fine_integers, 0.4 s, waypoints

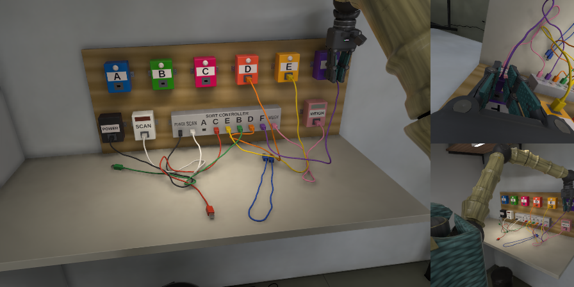R 56 -995 265, 1 -5 -100, 98 19 0, 16. Base. Camera 386 39 527, 6 -89 -44, -100 -6 -3
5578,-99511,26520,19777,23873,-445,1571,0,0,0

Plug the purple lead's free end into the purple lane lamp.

5554,-99745,26971,19758,23851,-568,0,1,2,2
